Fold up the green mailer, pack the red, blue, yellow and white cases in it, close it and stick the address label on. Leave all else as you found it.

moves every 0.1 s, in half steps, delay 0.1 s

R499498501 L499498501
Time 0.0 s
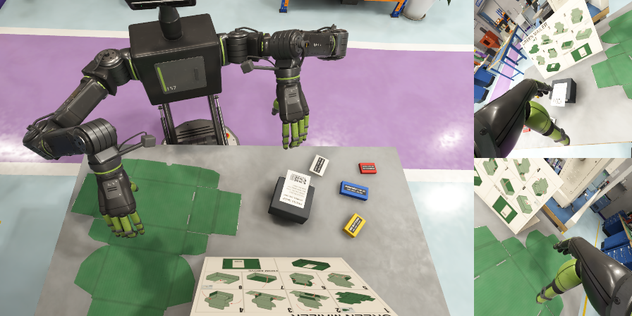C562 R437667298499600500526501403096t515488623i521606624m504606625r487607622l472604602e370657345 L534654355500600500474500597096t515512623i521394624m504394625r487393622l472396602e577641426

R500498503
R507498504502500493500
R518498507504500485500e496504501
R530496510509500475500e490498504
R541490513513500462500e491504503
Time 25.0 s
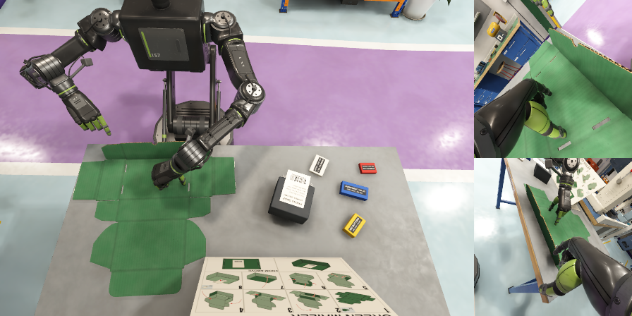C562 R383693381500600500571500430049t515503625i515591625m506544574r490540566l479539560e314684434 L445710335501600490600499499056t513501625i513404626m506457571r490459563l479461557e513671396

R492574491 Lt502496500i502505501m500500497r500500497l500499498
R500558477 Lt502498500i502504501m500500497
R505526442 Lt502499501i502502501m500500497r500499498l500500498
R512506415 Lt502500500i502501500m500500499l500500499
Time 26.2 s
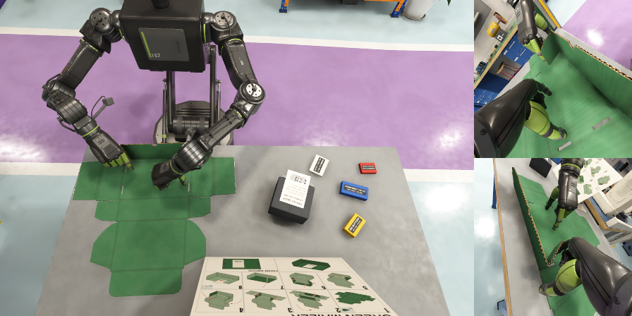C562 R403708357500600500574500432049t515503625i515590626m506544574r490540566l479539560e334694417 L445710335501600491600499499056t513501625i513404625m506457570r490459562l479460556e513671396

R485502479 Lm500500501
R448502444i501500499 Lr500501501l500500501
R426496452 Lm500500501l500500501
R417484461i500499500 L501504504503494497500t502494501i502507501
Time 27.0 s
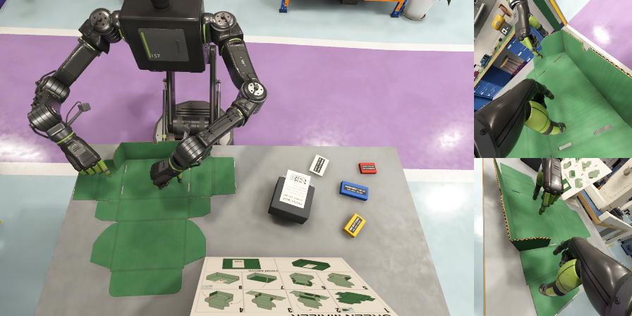C562 R385704345501600499574499432046t515504624i515587623m506544574r490540566l479539560e331689417 L445706335502600492599499510031t515485626i515422627m506456570r490459562l479461557e515669396

R498500412485500484500i500498492 L493478501500464506500t500517496i499486491m500500505r500500505l500500504e518482504
R507508410482500484500t500503492i500500498 L493480501500464506500t500516491i499486483e515486504
R508506408480500483500t500501499i500498499 L491476503500466506500t500511484i499489485
R508506408480502483500t500504500i501494499m500500498r500500498l500501498 L491478503501466504500t500499485i500503491
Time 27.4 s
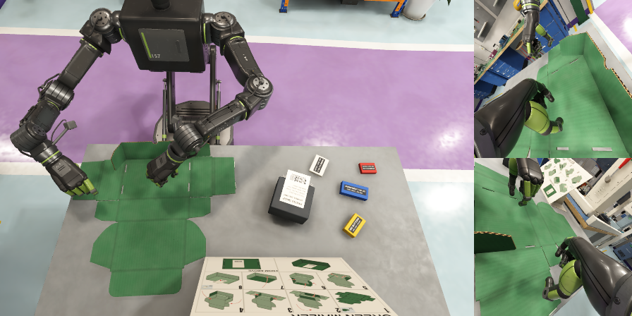C562 R384703322514598488573482434030t516516608i516578607m506544574r490540566l479539560e341687408 L443700335500600493592503540030t516485618i516424612m506457574r490460566l479461559e520664398

R507510410482502481500t500502500i500498500m499500500r500501500l500500499 L491480503501464504500t500493491i501509498
R506506441486500488500t501500499i500502501m500500501r500500501l500500501 L496486501500476503500t501491497i501507500
Rt500498499r500500501l500500501 L499494501t501490500i501505500
R503496500497502500500t500499499 Lt500498500i500503499
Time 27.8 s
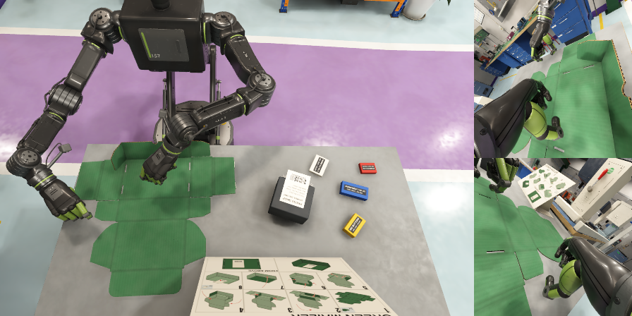C562 R386705306525595479570467437027t516517607i516576608m506544574r490540566l479539560e350684403 L441697335499600493581505558018t517477606i517431608m506457574r490460566l479461560e520662398

R500496503 Lt500496498i501508497m500500497r500500497l500500498
Lt500499500i500502500m500500501r499500500l500501500
Lt501498500m500500501r500500501l500500501
R501498501 L501498501500498500500t500497499i500503499m500500501r500499500l501500500
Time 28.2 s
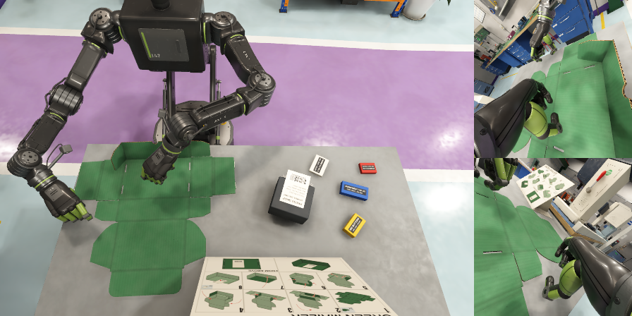C562 R385705306524594478570467436028t516517607i516577608m506544574r490540566l479539560e350684403 L441697335499600493581505558011t517473606i518436606m506457573r490460565l479461559e520662398

R501498499 L499494501499490501500t500499499i500502499r500499500
R501498496499500499500 L497488503500482503500t500501501i500499501r500500501l501500500
R501498496 L497488503500478503500m500500501r500501501l500500501
R501498496 L497488503500478503500t500501501
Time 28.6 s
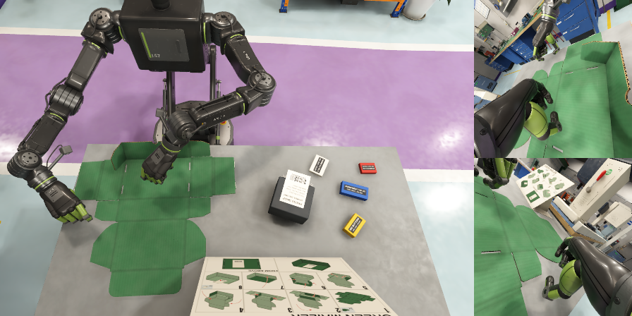C562 R386705306525594477569466436028t516517607i516577608m506544574r490540566l479539560e351684403 L441696335498600493577506564010t517471605i518436607m506457574r490459566l479461559e520661398

L494484503500472503500
L491482506500466503500i500499500
L489482508501464504500
L487482513500464506500
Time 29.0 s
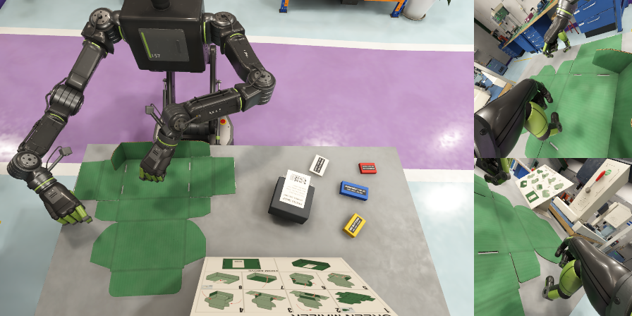C562 R386705305525594477569466436028t516517607i516577608m506544574r490540566l479539560e352683402 L439694335498600492561507579012t517472606i518434608m506457575r490460566l479461560e520659398

L486484522499464504500
L483488537499464501500e480478494
L477494556499464501500e477476494
L471500573497464500500
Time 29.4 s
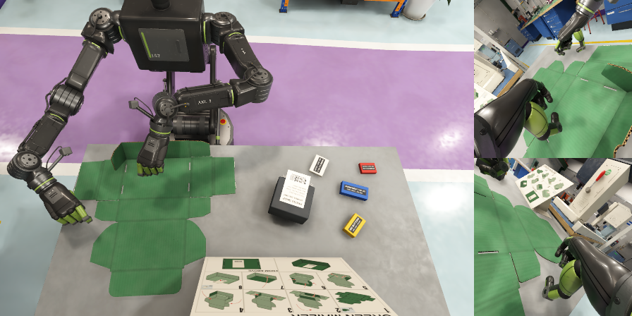C562 R386705305525594477569466436028t516517607i516577608m506544574r490540566l479539560e352683402 L436690340497600491537510592012t517472606i518434608m506457575r490460566l479461560e517655397

L469502580497464500500
L468502582497464500500
L469502583497464500500
L472502575497468500500
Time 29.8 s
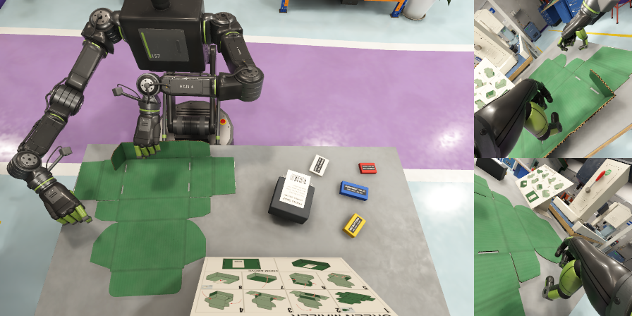C562 R385705305525594477569466436028t516517607i516577608m506544574r490540566l479539560e352683402 L429691356499599487511513599012t517472606i518434608m506457575r490460566l479461560e509652395

L484500544499482501500
L496500515500494500500
hold
hold
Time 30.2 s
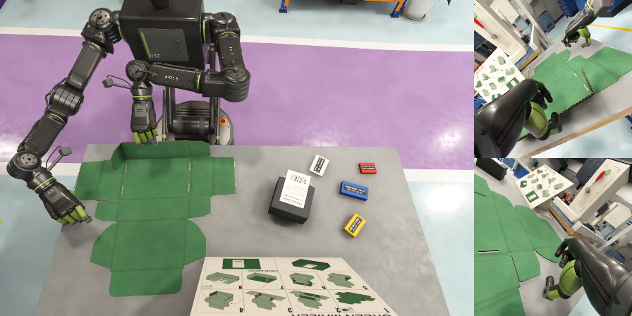C562 R385705305525594477569466436028t516517607i516577608m506544574r490540566l479539560e352683402 L425691366501599485495515599012t517472606i518434608m506457575r490460566l479461560e500651393

hold
hold
R501496504 L501498504
hold
hold
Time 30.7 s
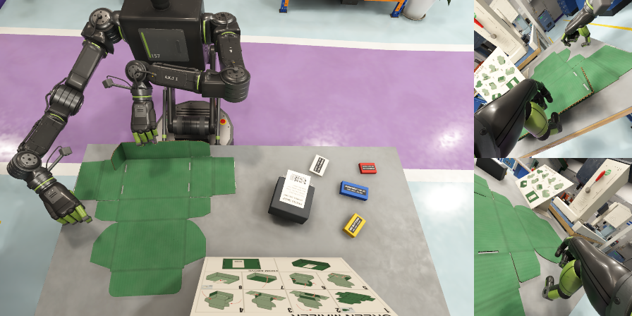C562 R385705305525594477569466436028t516517607i516577608m506544574r490540566l479539560e352683402 L425691366501599485495515599012t517472606i518434608m506457575r490460566l479461560e500651393

R503500503 L501502501
R504514501 L500518497
R507530502 L502534493e499514499
R507538502 L502542490501498501500e499516499
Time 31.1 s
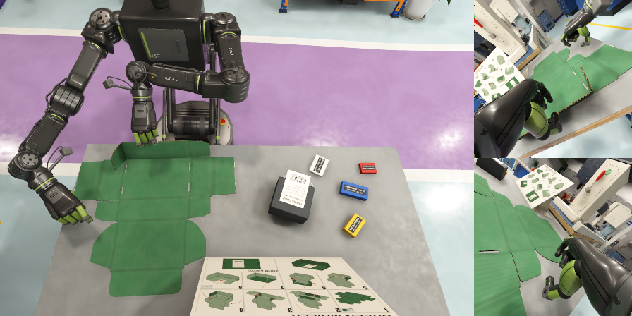C562 R386707305525594477569466437028t516517607i516577608m506544574r490540566l479539560e352685402 L425694366501599486496514599012t517472606i518434608m506457575r490460566l479461560e500653393

R506534500 L502538490
R504520501500498500500 L501522496500500500500
L503506500
hold
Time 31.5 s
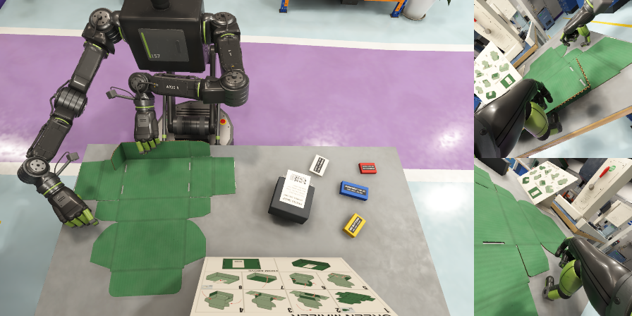C562 R387713305525594478570466437029t516517607i516577608m506544574r490540566l479539560e353686402 L425701364501599486495514599012t517472606i518434608m506457575r490460566l479461560e500656392

Lt500495500i500505500
hold
Li500505500
Li500505500
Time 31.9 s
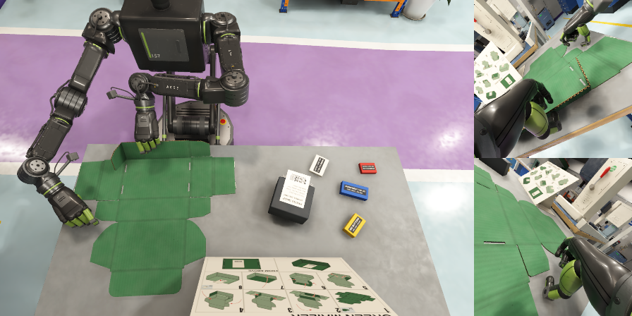C562 R387713305525594478570466437028t516517607i516577608m506544574r490540566l479539560e354686402 L425701364501599486495514599007t517469607i518437608m506457575r490460566l479461560e500656392

Lt500499500i501505500
Lt500498500i501505500
Lt500497500i501505500
Rt501499500 Lt500496500i500505500
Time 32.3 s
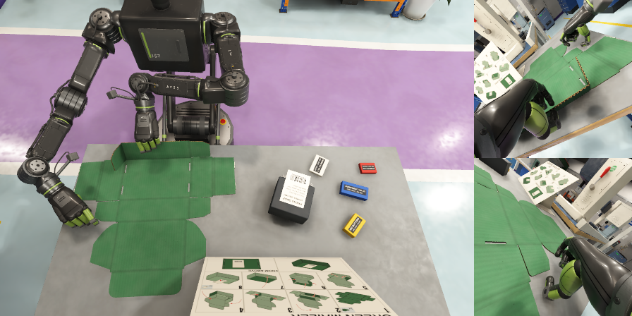C562 R387713305525594478570466437028t516517607i516577608m506544574r490540566l479539560e354686402 L425701364501599486495514599001t517467607i519444608m506457575r490460566l479461560e500656392

Li500505500
Lt500496499
Rt500499500 Lt501496497i501505497m500500499r500500499l500500499
Lt501490493i502510492m500500497r500500497l500500497
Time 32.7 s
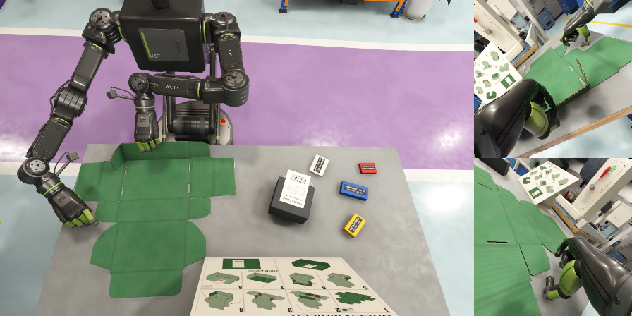C562 R387713305525594478570466437029t516517607i516577608m506544574r490540566l479539560e354686402 L425701364501599486495514599000t517464607i519447609m506457575r490460566l479461560e500655392

L501498501t502485490i503514489
L501496496t502486491m500500497r500500497l501500497
L502490487t502485492i502514491m500500497r500500497l501499497
L503468483m500500497r500500497
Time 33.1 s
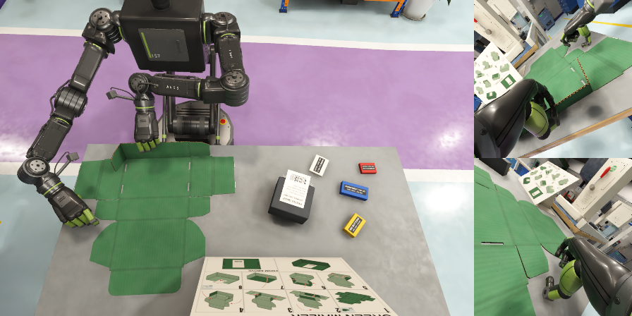C562 R387713305525594478570466437029t516516607i516577608m506544574r490540566l479539560e354686402 L425701363501599486495514599000t518463605i520448607m506457571r490460563l479461556e500655392

L502444484t502487493m500500497r500500497l500500498
L500434492i503514490m500500497r500500497l500500498
R503502503t501500500 L501438499
R518500504 L501460501m500500497r500499498l500499498
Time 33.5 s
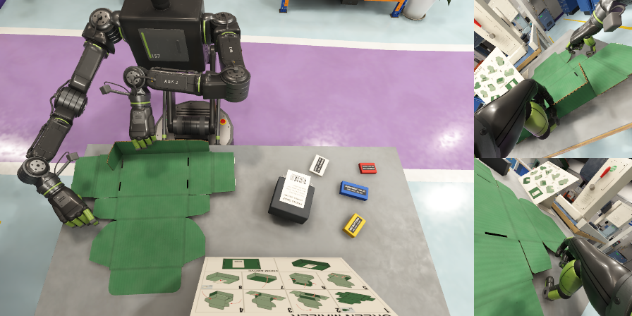C562 R387713305525594478570466437029t516516607i516577608m506544574r490540566l479539560e354686402 L425689360501599486495514599000t518462606i519448608m507457567r491460559l479460553e500651393

R537500503
R545500503
R544500505 L503504503m500499498r499499499l500499499
R530498505 L503526509
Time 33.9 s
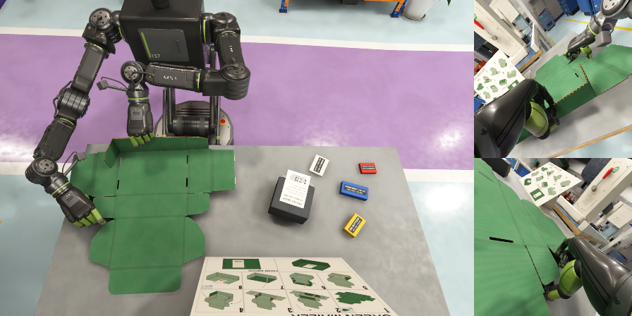C562 R395713305525594478570466437029t516516607i516577608m506544574r490540566l479539560e356688402 L425687360501599486495514599000t518462606i519448608m507456564r490459557l478459552e500649393

R514496503t500501500 L501550513e500520497
R508494503 L500562514i503514489m500499499r500498499
R507492502 L500560517t501490494i502511492r500499499
L500536511t500496499i501504498r500501500
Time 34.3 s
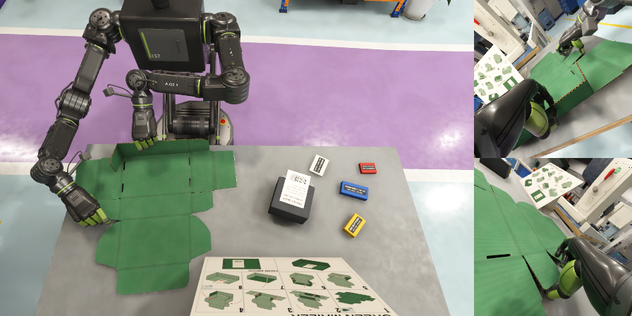C562 R397713305525594478570466437028t516517607i516577608m506544574r490540566l479539560e356688402 L425699363501599486495514599000t518462606i520448608m507455562r490458556l478458551e500655393

R503494503 L501510504t500501500i500499500m500501501
Lt499503500i499497500
Lt500505501i499495500
R501496501 Lt500511501i498486500m500501505r500501502l500501504
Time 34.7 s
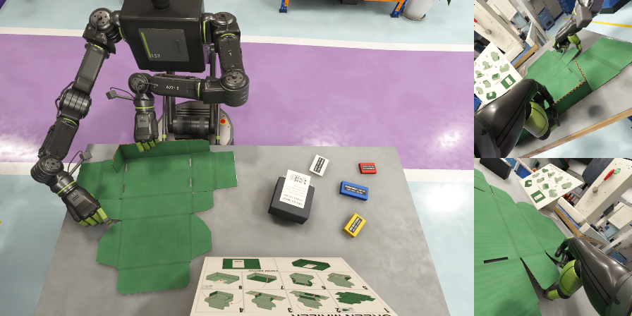C562 R397713305525594478570466437028t516517607i516577608m506544574r490540566l479539560e356688402 L425701363501599486495514599000t518466606i519445608m507456563r490459557l478458551e500656392

Lt500510501i499489500m500500506r500501506l500501503
Lt500505500m500500506l501502506
L501492501500502500500t499504500i499494500m500500506l501501504
L507466493500508500500t498512503i497484504r500500502l500500503
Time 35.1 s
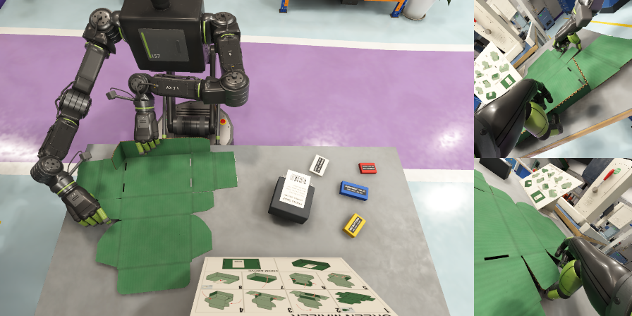C562 R397712305525594478570466437028t516517607i516577608m506544574r490540566l479539560e356688402 L425701363501599486495514599014t518474607i518434608m507456570r490460562l479461556e500656392

Rt501499499 L514442486503516500500t498516512i497478516r500500502l500500502
L520450478504524499500t496519517i498482516m500500501r500500502
Rt500499499 L524472471506532497500t500511512i500491509r500500502
L526482466504534499500t500505505l500500501e552496513
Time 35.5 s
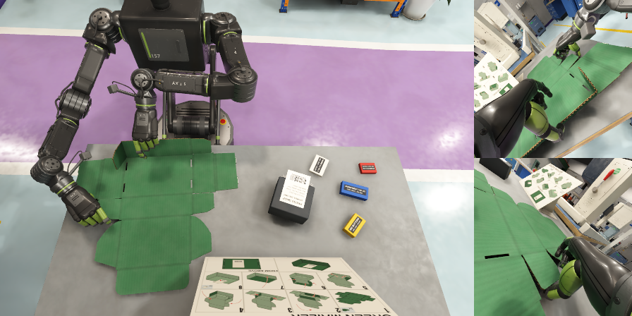C562 R397712305525594477570466437029t517517607i516577608m506544574r490540566l479539560e356688402 L428692359500599489510511599046t514494622i514410624m507457574r490460565l478461559e506652394

L525484465506534500500t503501501r500499501
L523484466506534500500t500501500
L524486468504534499500t499501500
Rt499499500 L526484466504534499500
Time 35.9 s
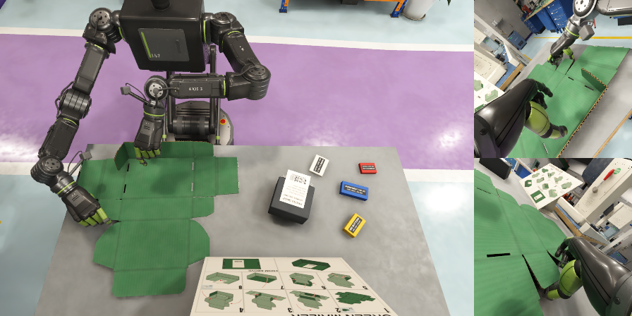C562 R397713305525594478570466437028t516517607i516577608m506544574r490540566l479539560e356688402 L433689351499600494535506593049t516497624i515410625m507457574r490460566l478461560e515652397

L525484465506534497500
L526490461506534497500
L529496452504532499500
Rt500500499 L532514438503526500500
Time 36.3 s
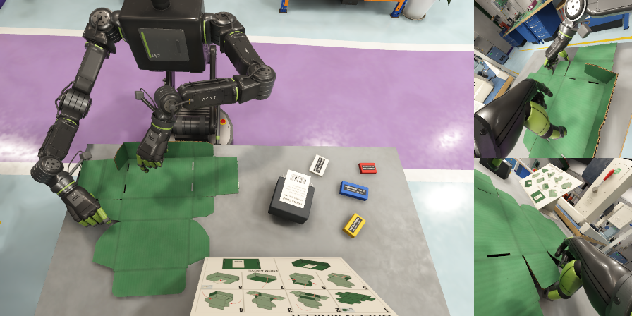C562 R397712305525594477570466437029t516516607i516577608m506544574r490540566l479539560e356688402 L439687343500600498558501581049t515497624i515410625m507457574r490460566l478461560e519653398

L532532427501518499500
L529546424500510500500
Re504498496 L526552424e469526488
L525558428
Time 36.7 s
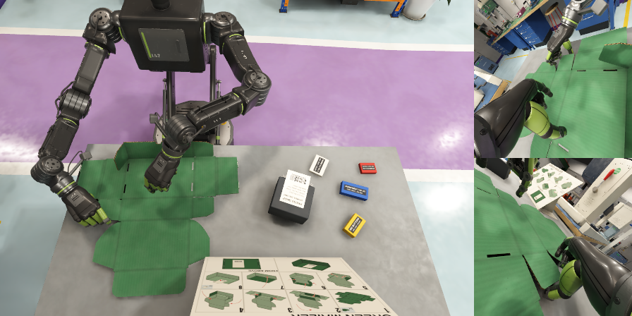C562 R397713305525594478570466437029t516517607i516577608m506544574r490540566l479539560e356688402 L445695327500600501567500574049t515497624i515410625m507457574r490460566l478461560e516659396

L522562437
L515564461
L506558486
L501534499
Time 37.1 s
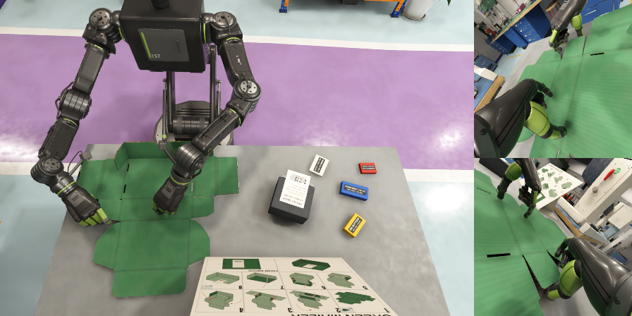C562 R397713305525594478570466437029t516517607i516577608m506544574r490540566l479539560e356688402 L449709315499600501567500574049t515497624i515410625m507457574r490460566l478461560e509666394

L503514503i500499500
hold
Lt500498500
hold
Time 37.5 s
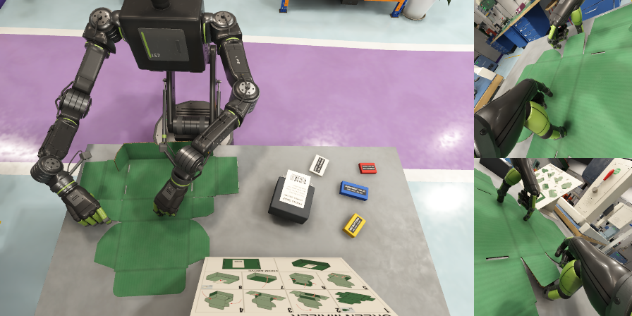C562 R397712305525594477570466437029t516517607i516577608m506544574r490540566l479539560e357688402 L449710315500600500567500574050t515498624i515409625m507457574r490460566l478461560e508667394

hold
hold
R503498500
Rt501499500 Lt500497501i500500501
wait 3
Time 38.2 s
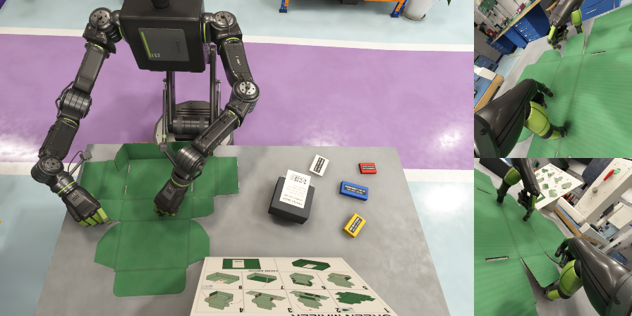C562 R397712305525594477570466437029t516516607i516577608m506544574r490540566l479539560e357688402 L449710315500600500567500574050t515498625i515410626m507457574r490460566l478461560e508667394

R528474500506500500500 Lt500491500i500506500l501500499
R558454499511500500500 Lt501481500i501516500m500500497r500500497l501500497
R574452501513500502500 Lt501470498i502527498
R578468502513500502500 Lt501474498i502522498m500500497r500500497l501500497
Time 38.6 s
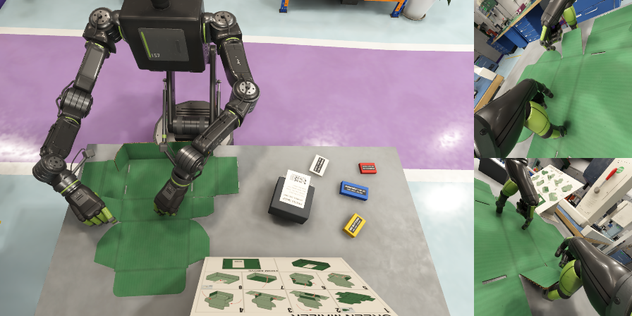C562 R407705305525595484570470435029t516516607i516577608m506544574r490540566l479539560e363682399 L449710315500600500567501574036t515490625i516422626m507457571r490460564l479461557e508667394

R579492504511500500500 Lt500488499i500506499m500500497r500500497l500500498
R576518504510500499500 Lt499515500i498477501m500500504r500500502l500500502
R564544502510500502500t500501499 Lt499519500r500499503l500501503
R544550502508500500500 Lt499520499i499480499
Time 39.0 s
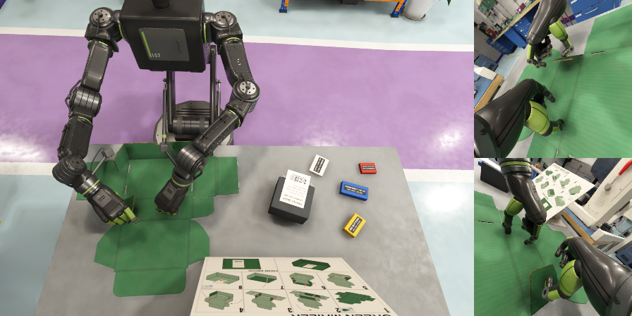C562 R421707306525596491570475433029t516516607i516577608m506544575r490540566l479539560e371679396 L449710315499600500567500574031t515486625i515422626m507457572r490460563l479461557e508667394

R499504501500500500500 Lt500517499i500487499r500500502l500500502
R455452502491500503500 Lt500517498i500497499
R432436499491500511500 Lt500514498i500502500
R428440500495500521500t500499500
